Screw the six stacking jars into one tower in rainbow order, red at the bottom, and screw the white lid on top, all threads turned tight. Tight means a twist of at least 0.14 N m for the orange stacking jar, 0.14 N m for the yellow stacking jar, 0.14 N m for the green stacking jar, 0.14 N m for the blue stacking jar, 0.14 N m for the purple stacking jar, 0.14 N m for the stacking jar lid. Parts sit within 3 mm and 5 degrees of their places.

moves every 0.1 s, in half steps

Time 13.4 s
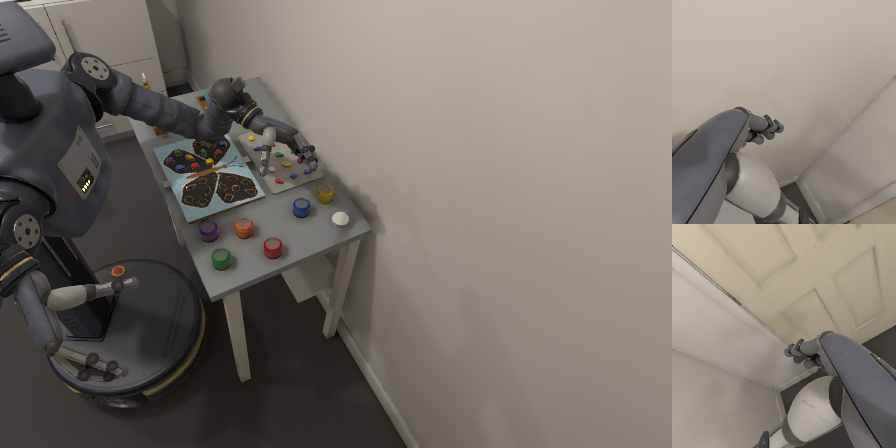C552 R445647314589541519506531405096t515488623i521606624m504606625r487607622l472604602e373678283 L494680427527547416405499469096t515512623i521394624m504394625r487393622l472396602e430723500

hold
hold
hold
hold
hold
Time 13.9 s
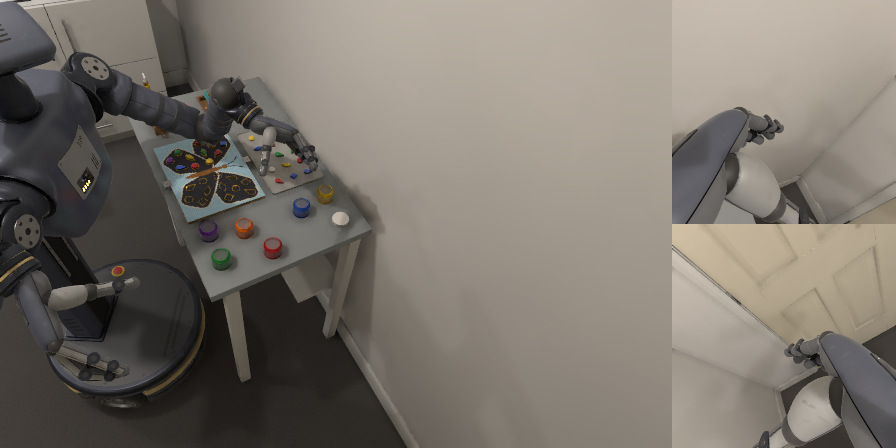C552 R445647314589541519506531405096t515488623i521606624m504606625r487607622l472604602e373678283 L493680427527547416405499469096t515512623i521394624m504394625r487393622l472396602e430723500

hold
Ri501500500m501500500r500484501l500495502
Ri502500500r500456492l502471507
Rm502500500r502438465l506442491
Ri502500500r503452448l507441463
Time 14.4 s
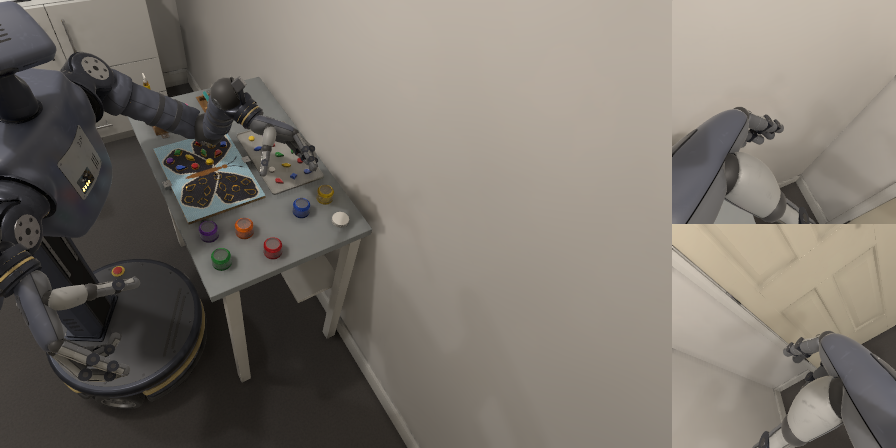C552 R445647314589541520506531405096t515488623i523605624m505606625r488550601l475558604e373678283 L493680427527547416405499469096t515512623i521394624m504394625r487393622l472396602e430723500

Rr502478457l505467455
Rl501493466
Rr500500495l500500489
Rr500500498l501500498
Rr500500498l500500498
Rr500500498l500500498 Li501500500m501500500r500516501l500505502
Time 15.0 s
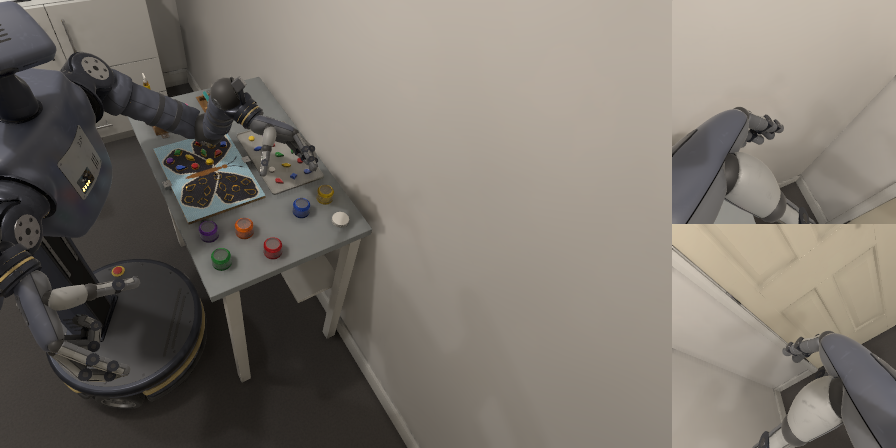C552 R445647314589541519506531405096t515488623i524605624m506606625r490540569l479538562e373678283 L493680427527547416405499469096t515512623i521394624m504394625r487393622l472396602e430723500

Rr500500498l500500498 Li502500500r500543492l502529507
Lm502500500r502562465l506558491
Li502500500r503548448l507559463
Ll505533455
Rr500501499 Ll501507468
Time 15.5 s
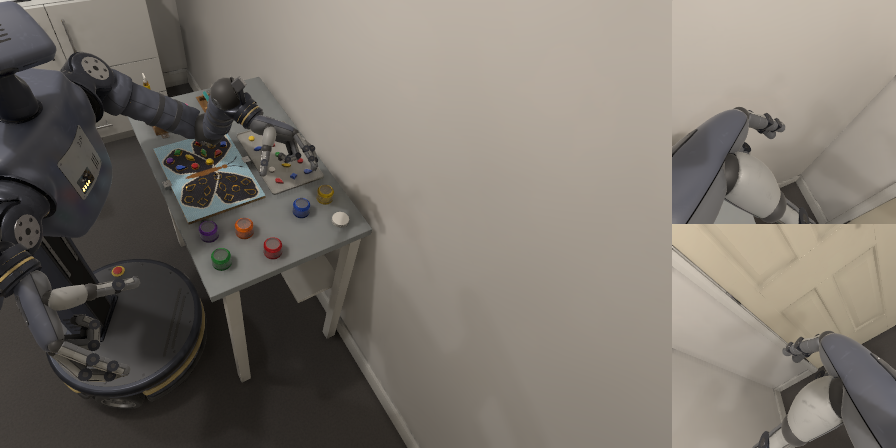C552 R445647314589541519506531405096t515488623i524605624m506606625r490540567l479539560e373678283 L493680427527547416405499469096t515512623i524395624m506394625r490460574l479462574e430723500

Ll500499487
Lr500500495l500500495
L497500497
L492500488503504500500
L486500473507508501500e512484502
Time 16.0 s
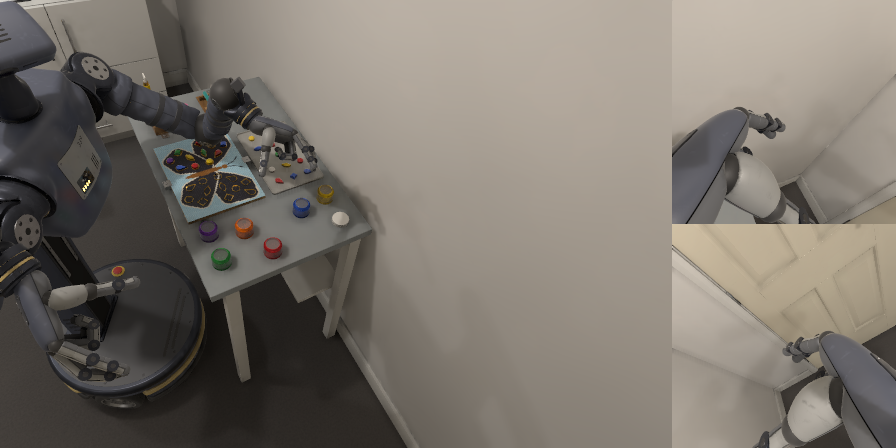C552 R445647314589541519506531405096t515488623i524605624m506606625r490540566l479539560e373678283 L493680426526548416405499470096t515512623i524395624m506394625r490460566l478461560e430722499

L478502458509510502500e519474505
L466508446513514503500e522466505
L456514440517516504500e525460505
L450520438523518503500e529450506
L446532440527518504500e530444504
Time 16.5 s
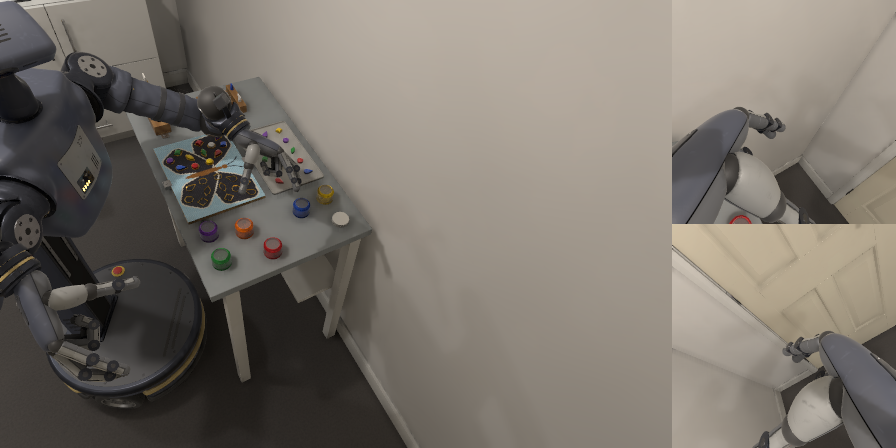C552 R445647314589541519506531405096t515488623i524605624m506606625r490540566l479539560e373678283 L482683412514560421402500483096t515512623i524395624m506394625r490460566l478461560e436713500

L444544449531516507500e529438506
L445558460535514508500e528432507
L449566476538510508500e525428510
L454572496540506507500e522424508
L462576515543502507500e518422510
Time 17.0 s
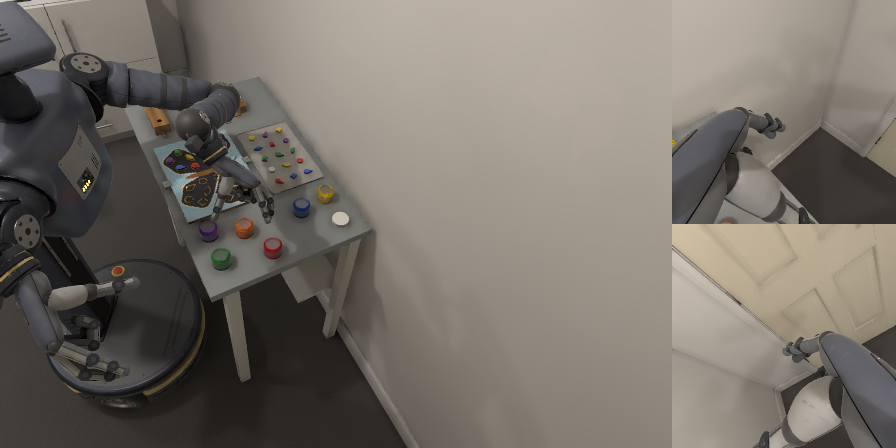C552 R445647314589541519506531405096t515488623i524605624m506606625r490540566l479539560e373678283 L468700404502583445400498493096t515512623i524395624m506394625r490460566l478461560e443694502

L472576531543498507500e514424509
L482572547542494506500e508428509
L489564558540490505500e505432507
L493554565537488505500e502434507
L498544566533486504500e499442504
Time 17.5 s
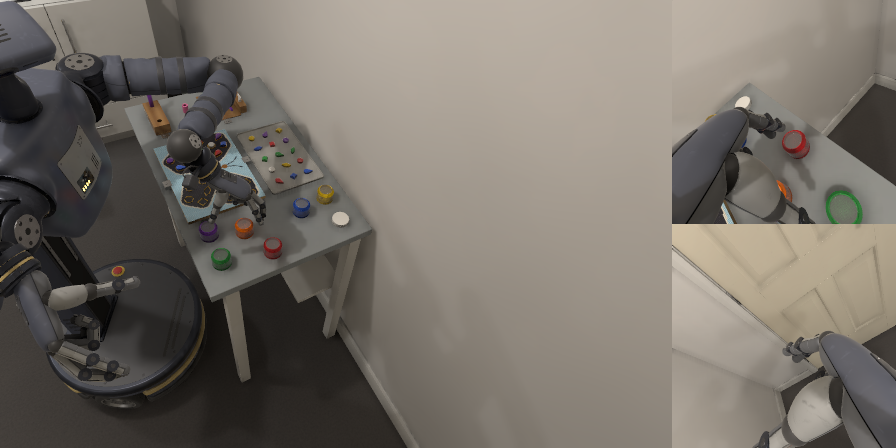C552 R445647314589541519506531405096t515488623i524605624m506606625r490540566l479539560e373678283 L463719418500598479401497485096t515512623i524395624m506394625r490460566l478461560e445675505

L500534562529486503500e498450509
L501526555524488502500e497458503
L502518545518492500500e496470505
L500510531513494500500e497480503
L502504517e498492499
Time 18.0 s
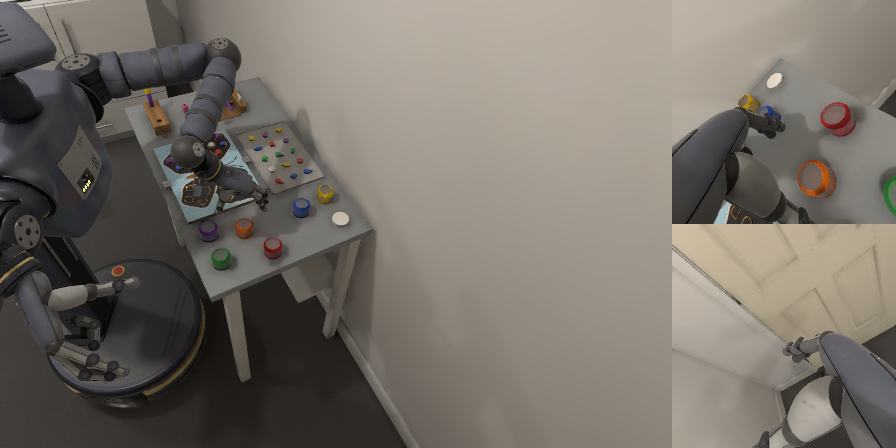C552 R445647314589541520506531405096t515488623i524605624m506606625r490540566l479539560e373678283 L463726432500600499403500475096t515512623i524395624m506394625r490460566l478461560e444666506

L502500504503498500500e501496496
hold
hold
L500500500
L500504500t500494501i500510501m500507500
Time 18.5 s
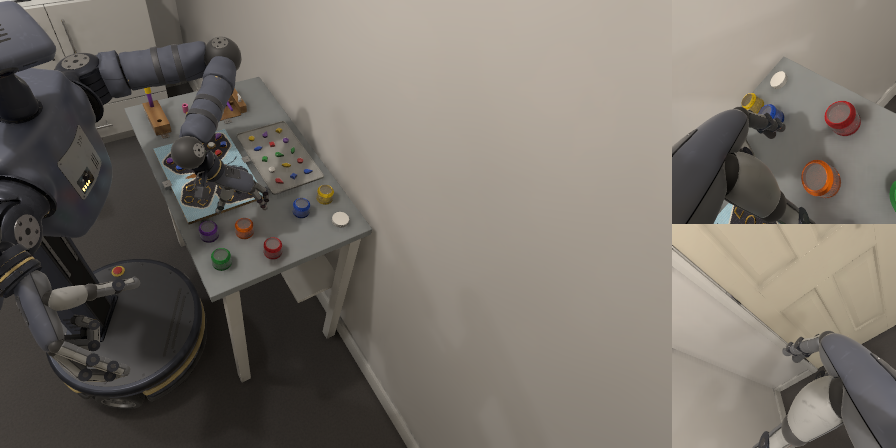C552 R445647314589541520506531405096t515488623i524605624m506606625r490540566l479539560e373678283 L463726433500600500403500474096t515512623i524395624m506394625r490460566l478461560e445665506

L500514500t500488501i500515501m500512500
L501524498t500488501m500512500
L501536498t500494500i500504500m500505500
L501538498t500495500i500501500m500505500
L501530498t500493501i500504500l500500499
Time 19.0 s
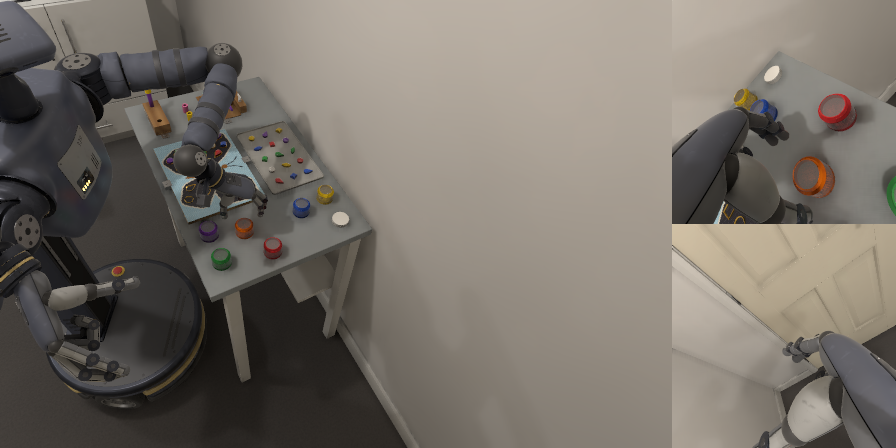C552 R445647314589541520506531405096t515488623i524605624m506606625r490540566l479539560e373678283 L464733433500600500403500474077t515499624i524409626m506406625r490460566l478461560e445670505

L501516498t500497500i500501500m500501500
L500506500m500501500
hold
Lt500501500
hold
L500502500t500495500i500504500m500505500
L500510500t500495500
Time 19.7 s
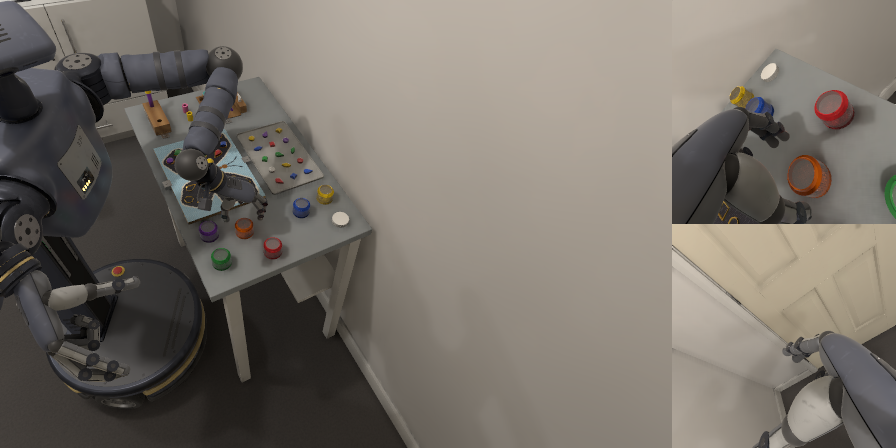C552 R445647314589541519506531405096t515488623i524605624m506606625r490540566l479539560e373678283 L464736433500600500403500474070t515496624i524411626m506410625r490460566l478461559e445671505

L500520500i500504500m500505500
L500530500t500496500i500505500m500505500e503510500
L500536500t500496500m500505500
L500536500t500496500i500505500m500505500
L500530500t500496500i500505500m500505500
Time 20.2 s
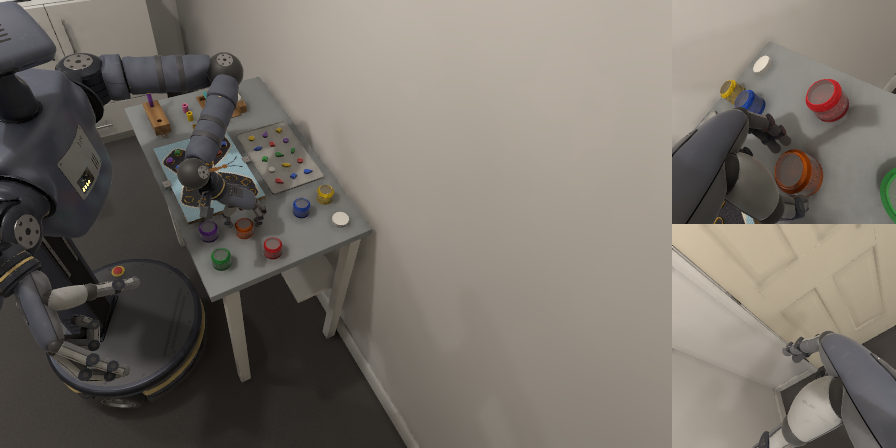C552 R445647314589541520506531405096t515488623i524605624m506606625r490540566l479539560e373678283 L464744432500600500403500474056t515489624i524418626m506418625r490460566l478461559e446675504

L500520500t500496500i500505500m500505500
L499512502t500496500i500505500m500505500
Lt500496500i500505500m500505500
Lt500496500i500505500m500505500
L500500500i500502500m500502500
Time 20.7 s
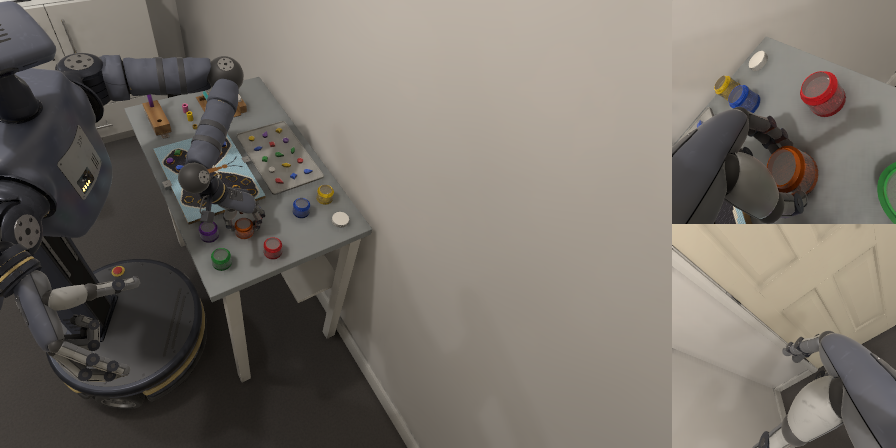C552 R445647314589541519506531405096t515488623i524605624m506606625r490540566l479539560e373678283 L464747433500600500403500474046t515485625i524424626m506425626r490460566l478461559e446677504

Lt501479496i499509498m500509497r500499498l501500498
Lt503463489i498516496m500515494r500500497
Lt504458486i498520495m500519493r500500497l501499497
L500492500499498502500r500500497
L500478500499494502500t504458485i497523494m499522492r500500497l501500498
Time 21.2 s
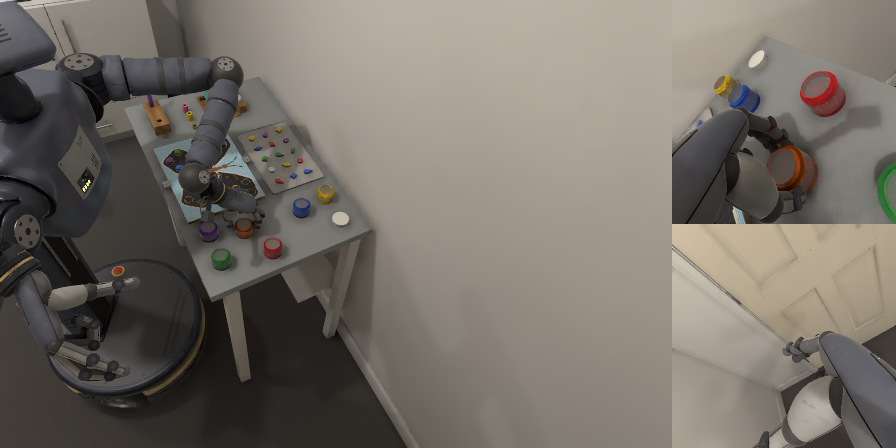C552 R445647314589541520506531405096t515488623i524605624m506606625r490540566l479539560e373678283 L464746433500600500404500473042t515482624i525425625m506426625r490460563l479460556e446677504

L504460498500476500500r500500497l500500498
L512450492500444500500r500500497l500500498e516476449
L522448482500418500500e520448416
L536454472502404501500r500499497l500499498e517434397
L546464466502400501500e509434383
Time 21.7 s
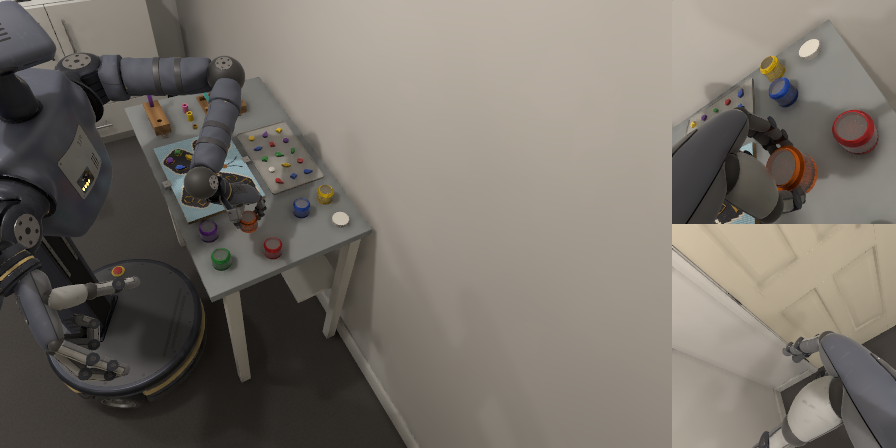C552 R445647314589541519506531405096t515488623i524605624m506606625r490540566l479539560e373678283 L469734429499600499433499426041t515482624i524426625m505426625r491460559l479460553e449667488

L553476461501400498500e500458386
L555480462501406498500m501521493r499499499l500499498e499512403
L551488467500418500500e497542422
L543494473500440500500e492530434
L532496480500470500500r500499499
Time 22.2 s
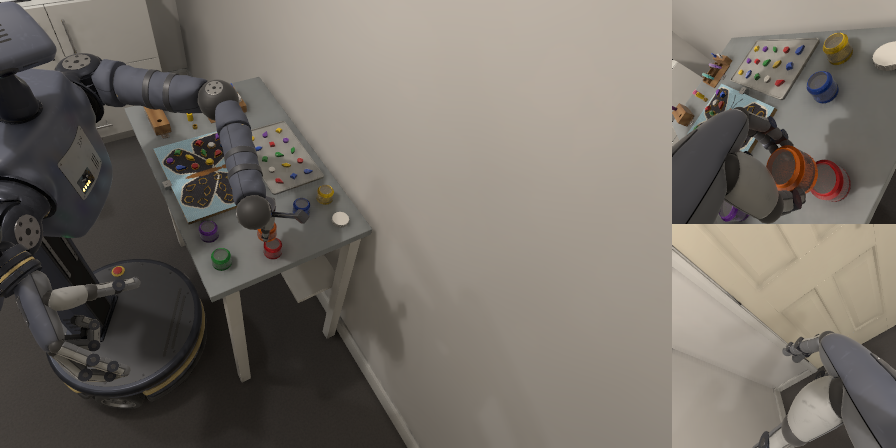C552 R445647314589541519506531405096t515488623i524605624m506606625r490540566l479539560e373678283 L481730420499600500501500400041t515482624i524426625m506426625r490458557l478459551e448668463

L521496487
L511498493498500499500
hold
hold
hold
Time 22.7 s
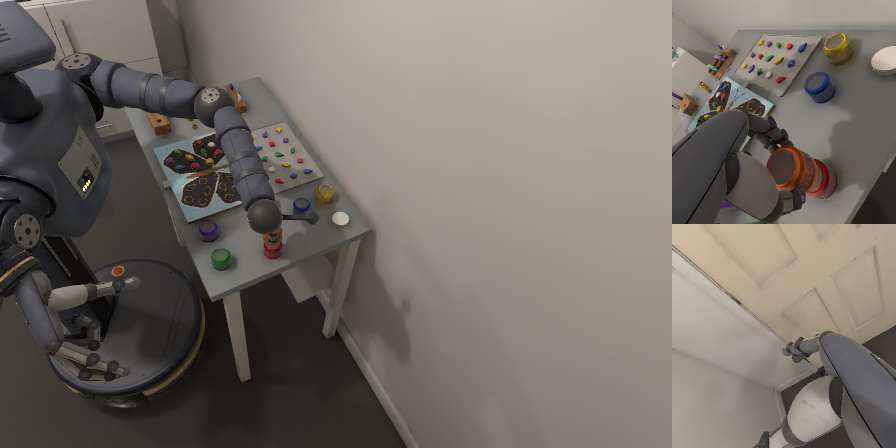C552 R445647314589541519506531405096t515488623i524605624m506606625r490540566l479539560e373678283 L485729418500600500509500400042t515482624i524426625m506426625r490458556l478458551e448669459

L500510500
L500520500501500498500
L500526500
L500526500
L500522500e502524501
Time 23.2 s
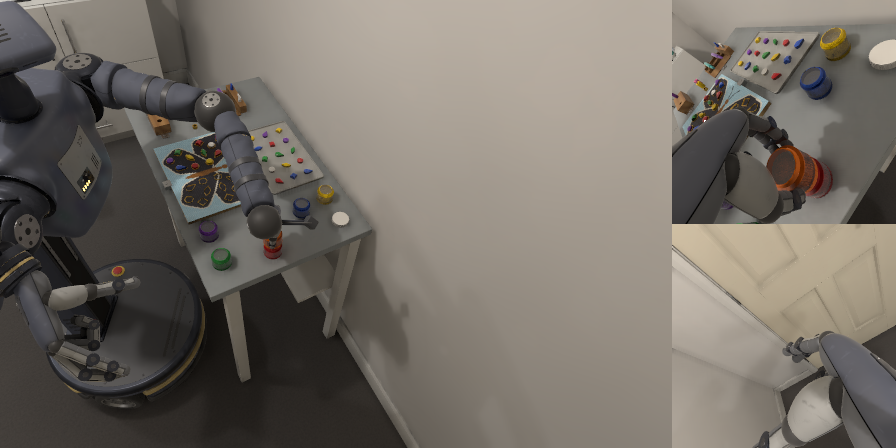C552 R445647314589541520506531405096t515488623i524605624m506606625r490540566l479539560e373678283 L485735418500600500509500400042t515482624i524426625m506426625r490458556l478458551e448672459

Re500500500 L500514500e500526503
L500510500
L499510502500504500500
L499508502500524500500
L500508500500548500500e506506531
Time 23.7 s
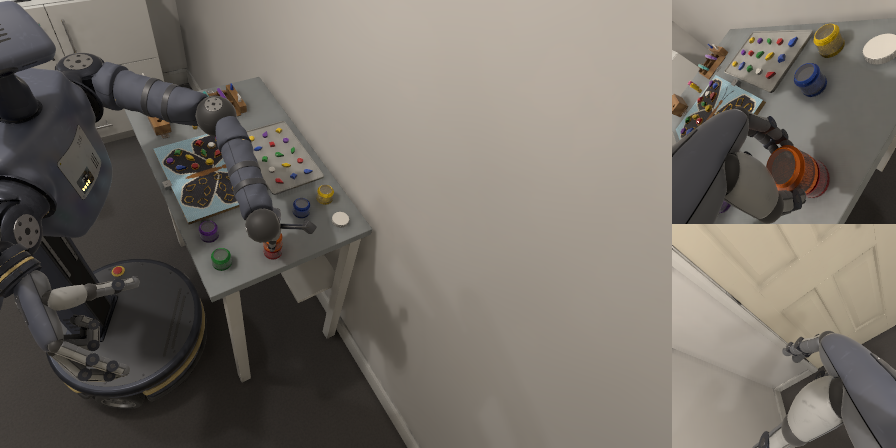C552 R445647314589541520506531405096t515488623i524605624m506606625r490540566l479539560e373678283 L485737418500600500506500400041t515482624i524426625m506426625r490458556l478458551e448675460

L500510500499580502500e509514554
L500512500499604502500e510496573
L500512500500614500500e508472579
L500512500500616500500t505458484r500499500e503474588
L500512500502618501500
